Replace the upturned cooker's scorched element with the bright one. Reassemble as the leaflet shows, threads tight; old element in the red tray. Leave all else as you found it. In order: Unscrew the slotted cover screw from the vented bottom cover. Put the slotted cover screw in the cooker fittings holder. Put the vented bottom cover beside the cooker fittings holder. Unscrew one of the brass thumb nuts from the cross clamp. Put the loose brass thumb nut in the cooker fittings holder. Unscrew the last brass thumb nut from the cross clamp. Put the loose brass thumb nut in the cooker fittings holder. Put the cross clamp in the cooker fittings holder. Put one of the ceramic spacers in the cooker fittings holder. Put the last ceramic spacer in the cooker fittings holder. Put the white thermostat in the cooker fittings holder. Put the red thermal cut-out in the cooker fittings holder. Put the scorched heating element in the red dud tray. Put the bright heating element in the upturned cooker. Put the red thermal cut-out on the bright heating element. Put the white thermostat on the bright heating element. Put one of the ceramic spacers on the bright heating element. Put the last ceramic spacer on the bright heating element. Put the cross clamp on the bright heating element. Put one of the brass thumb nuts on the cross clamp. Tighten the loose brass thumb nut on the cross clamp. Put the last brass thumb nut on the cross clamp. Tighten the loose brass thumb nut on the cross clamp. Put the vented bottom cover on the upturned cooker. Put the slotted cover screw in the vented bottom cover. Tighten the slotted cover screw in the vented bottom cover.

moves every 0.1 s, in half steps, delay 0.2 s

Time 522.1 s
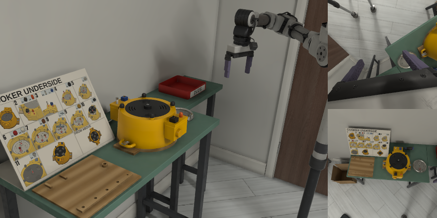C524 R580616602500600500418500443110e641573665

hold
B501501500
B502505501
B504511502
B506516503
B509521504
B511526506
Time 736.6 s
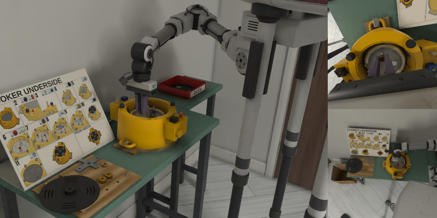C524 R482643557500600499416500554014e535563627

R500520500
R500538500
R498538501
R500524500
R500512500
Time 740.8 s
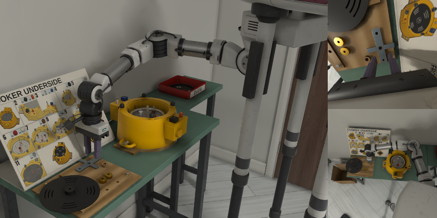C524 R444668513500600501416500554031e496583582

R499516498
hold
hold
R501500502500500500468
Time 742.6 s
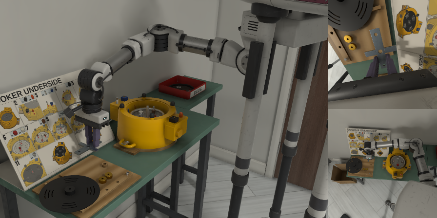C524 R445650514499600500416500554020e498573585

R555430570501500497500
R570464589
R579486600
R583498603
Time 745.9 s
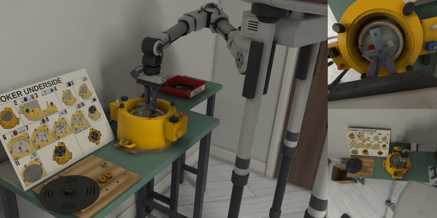C524 R491641571500600500416500554020e551561635

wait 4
R502502499
R502506499
R500508500
R500508500
R500510500
R500510500
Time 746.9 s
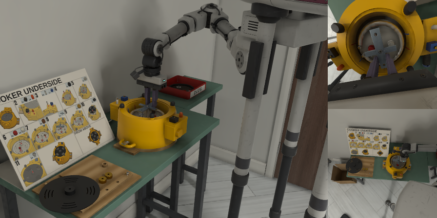C524 R491642570500600500416500554020e551562635

R498508501
R498508501
hold
hold
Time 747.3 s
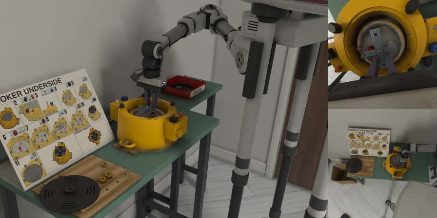C524 R491644570500600500416500554020e550563635

hold
R500508500
R500516500
R500518500
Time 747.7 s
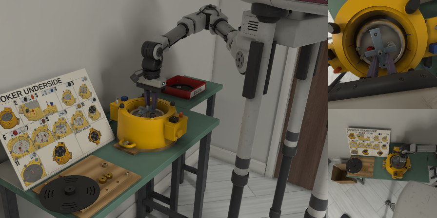C524 R491645570500600500416500554020e550563635

R500514500
R500508500
hold
hold
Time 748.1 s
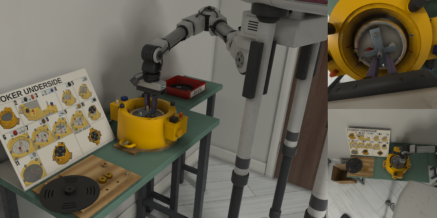C524 R491648570500600500416500554020e550565635

R501504502502502499511
hold
R501502502502500499500
hold
hold
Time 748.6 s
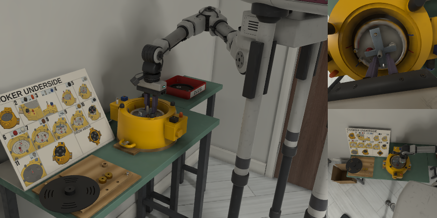C524 R491648571500600500416500555031e550565635

hold
hold
R499478498
R498452492
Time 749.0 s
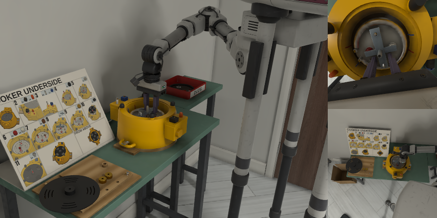C524 R491648571500600500416500555031e550565635

R487438464
R474442430
R461464398
R455488383
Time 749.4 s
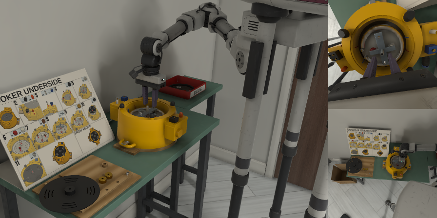C524 R489637563500600500416500555031e544559631

R454506377e385510422
R453514375e390518415
R453518375
R453518375
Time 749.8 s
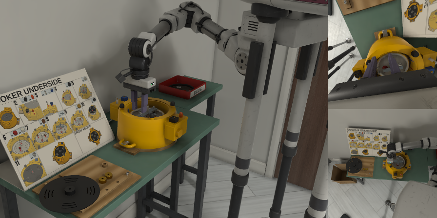C524 R479637538500600500416500555031e521560615

R454518377
R452522378
R452536382
R456552389
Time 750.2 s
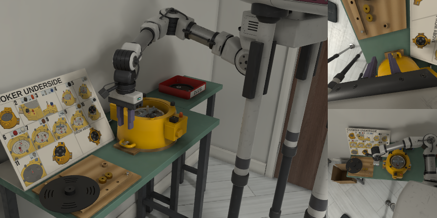C524 R469641512501600501416500555031e503564593

R463576409
R471592432497500504500
R484586463
R492566486
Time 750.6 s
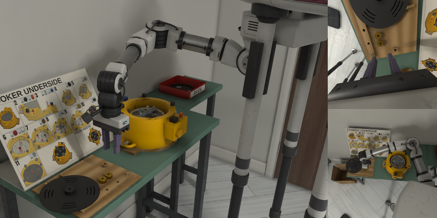C524 R462656492501600501416500555031e494575573

R496536500
R498512501
hold
hold
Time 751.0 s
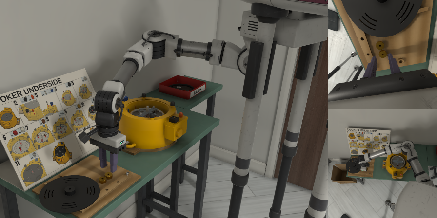C524 R461665490500600500416500555031e493580571

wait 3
R498516501
R498532501
R498538501
R500530500
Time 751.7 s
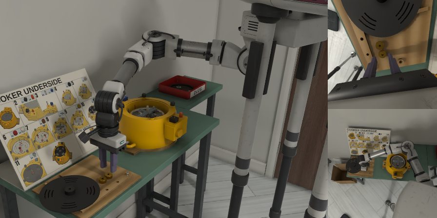C524 R461667491500600500416500555031e493581570

R500518500
hold
hold
R500500500500500500468
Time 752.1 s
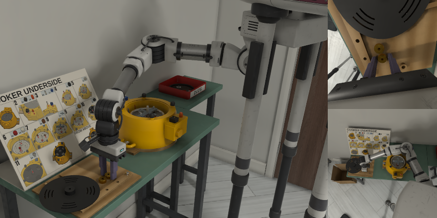C524 R461672491500600500416500555031e493584570

hold
hold
hold
hold
hold
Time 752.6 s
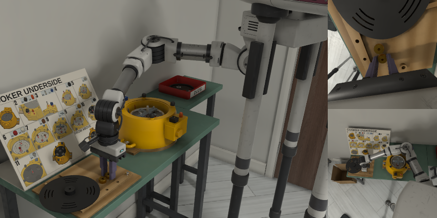C524 R461672491500600500416500554023e493584570

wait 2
R501476502
R502450503500498500500
R503418510500492500500
R511402519499482498500
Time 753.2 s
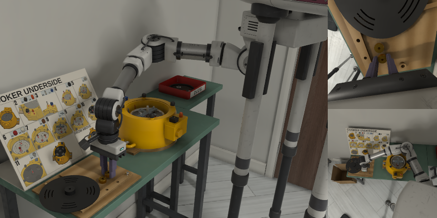C524 R461669491499600500416500555023e493583570

R519396542502464499500
R527406565502446499500
R534428586502428499500
R542452603501414497500
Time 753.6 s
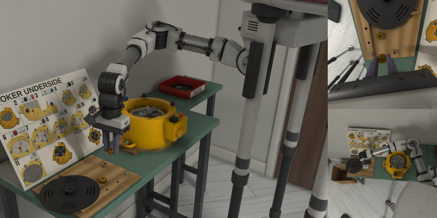C524 R464647499499600500405499532023e497569581

R545472613502406499500
R545482617502404499500
R547486616502402499500
R547486616501402497500
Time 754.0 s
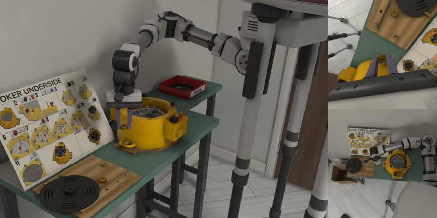C524 R473639522499600500405499468023e509566603

R547486616501402497500
R547486616499402498500
R545486617500402500500
R544486615500404500500
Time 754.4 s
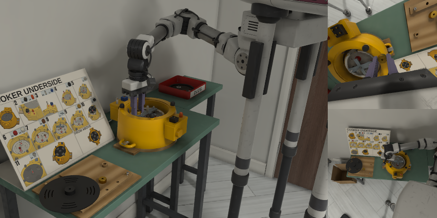C524 R483635546500600500449500414023e528567623

R543488609502408499500
R539494598502416499500
R528504574502438499500
R519510547500460500500
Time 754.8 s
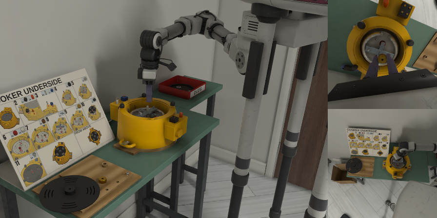C524 R492633568499600500512500401023e550570637

R508508523500480500500
hold
R500500500502498499500
hold
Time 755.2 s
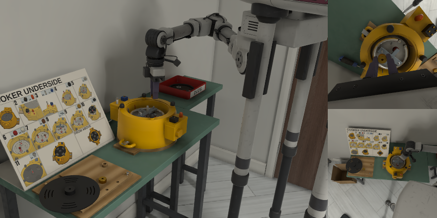C524 R494634575499600500530500405023e557573639

R500500500
hold
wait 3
R500518500500492500500
R498534501500484500500
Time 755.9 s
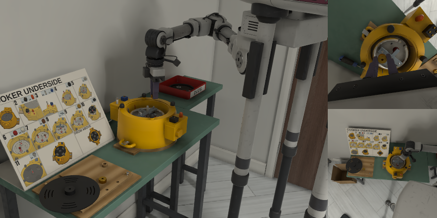C524 R494634575500600500531500405023e557572639

R500536500498484501500
R500528500498490501500
R500522500500494500500
R500520500
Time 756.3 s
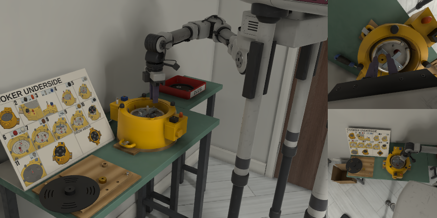C524 R494640575500600500539500408023e557576639

R500520500
R500518500
hold
hold
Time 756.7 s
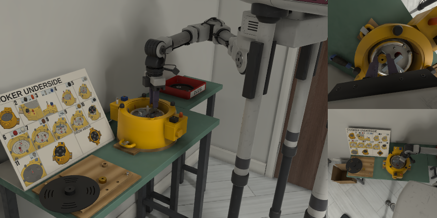C524 R494644575500600500541500409023e556578639

R498502501500550500500
R498502501500600500500
R498502501500622500500
R498502501500624500500
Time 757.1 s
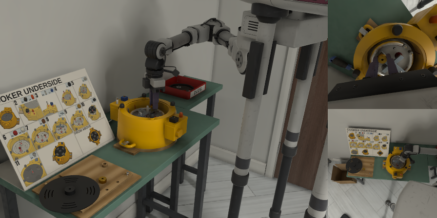C524 R494645575500600500530500404023e556578639

R498502501500626500500e500502500
R498502501500626500500
R498502501500624500500
R498502501502624499500
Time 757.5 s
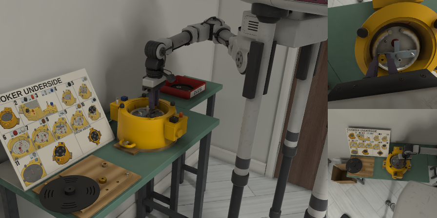C524 R494645575500600500436500423023e556577639

R498502501502626499500e497498499
R498502501500626500500
R498502501500624500500
R500502500502624499500
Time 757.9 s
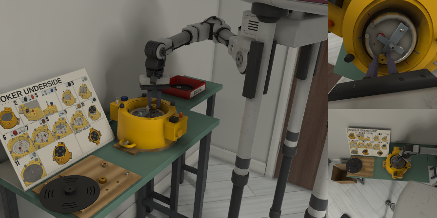C524 R494645575500600500400500502023e556576639

R500502500500626500500e500498500
R500502500500626500500
R500502500500624500500
R500502500500622500500e500500500
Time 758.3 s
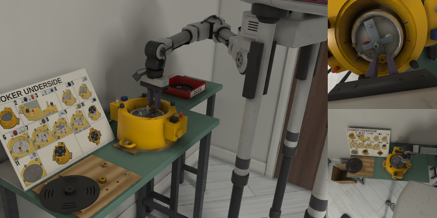C524 R494645575500600500430500572023e556575639

R500502500500624500500
R500502500499624498500
R500502500499624498500
R500502500500624500500e499496498
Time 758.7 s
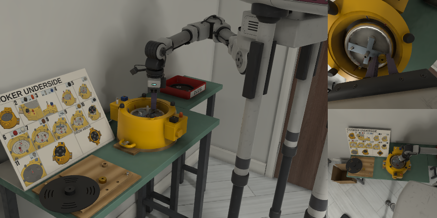C524 R494645575500600500524500597023e556574639

R500500500500624500500
R500500500500622500500
R500500500500622500500e499494498
R500500500500616500510
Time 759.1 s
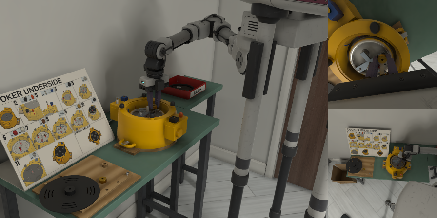C524 R494645575500600500590500543023e556572639

R500500500500576500508
hold
hold
hold
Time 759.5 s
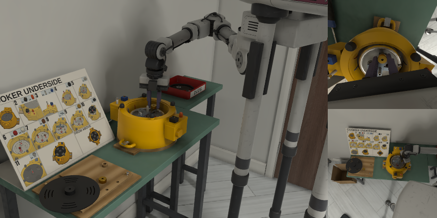C524 R494645575500600500598500480032e556572639

hold
R500500500499450498500
R500500500499402498500
R500500500500378500500
R500500500501376502500
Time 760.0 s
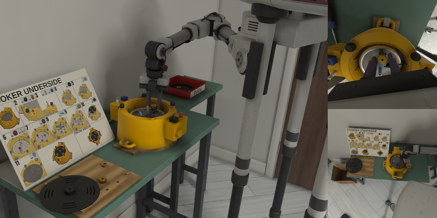C524 R494645575500600500600500501031e556572639

R500500500500376500500
R500500500500378500500
R500500500498378501500
R500500500498376501500
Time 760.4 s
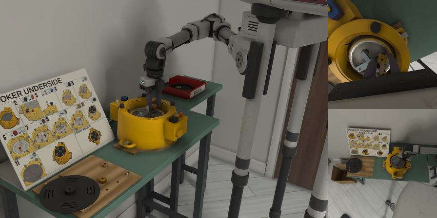C524 R494645575500600500562500578031e556573639

R500500500500376500500
R500500500500376500500
R500500500500376500500
R500500500500378500500
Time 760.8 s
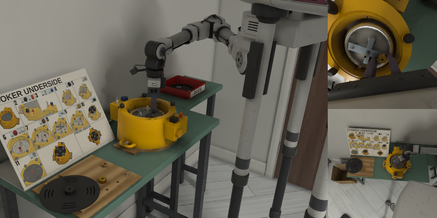C524 R494645575500600500489500599031e556574639

R500500500500378500500
R500500500500376500500
R500500500500376500500
R500500500500376500500
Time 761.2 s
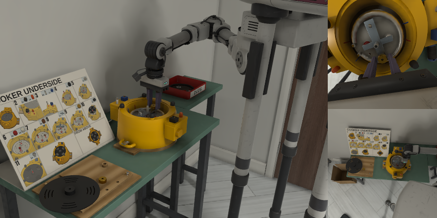C524 R494645575500600500410500544031e556575639

R500500500500376500500
R500500500499376498500
R500500500499378498500
R500500500498378501500
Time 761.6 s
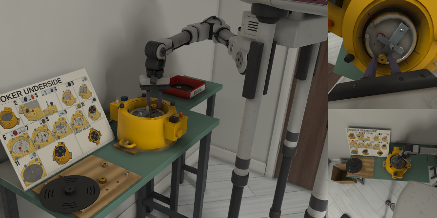C524 R494645575500600501405500468031e556576639

R500500500498376501500
R500500500500376500500
R500500500500376500500
R500500500500384500468
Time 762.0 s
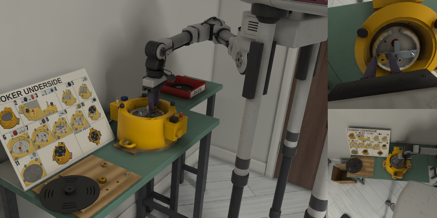C524 R494645575500600500465500406031e556577639

R500498500500426500500
R500500500500472500500
R500500500
hold
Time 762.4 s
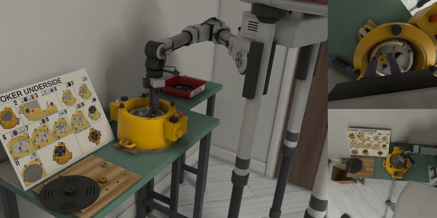C524 R494645575500600500541500409024e556577639

hold
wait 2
R500500500500550500500e500504500
R500500500500600500500
R500500500500622500500
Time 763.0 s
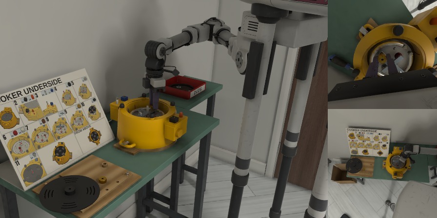C524 R494645575500600500538500408023e556578639

R500500500500622500500e500500500
R500500500502622499500
R500500500500624500500
R500500500500624500500
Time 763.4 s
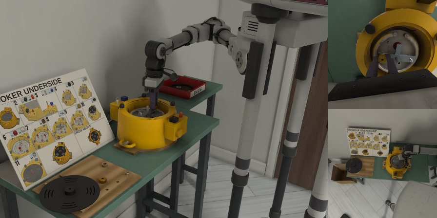C524 R494645575500600500454500411023e556577639

R500500500502624499500e497496499
R500500500500624500500
R500500500500624500500
R500500500500622500500e496500497
